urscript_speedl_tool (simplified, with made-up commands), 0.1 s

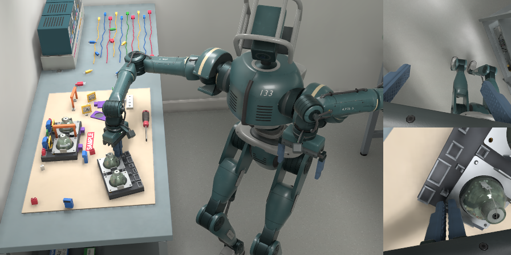R -292 1288 1501, 0 100 0, -44 0 -90, 6. L 308 1015 1116, 0 100 0, -80 0 60, 110. Base. Camera 1339, 0 61 79, 100 1 0

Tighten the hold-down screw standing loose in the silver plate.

right: speedl(in_tool([-0.003, -0.003, 0.001, 0.00, 0.00, 2.06]), a=5)
right: rq_move(255)
left: speedl(in_tool([0.000, 0.000, 0.000, 0.00, 0.00, 0.00]), a=5)
left: rq_move(0)
set_base([0.000, 0.000, 0.00])
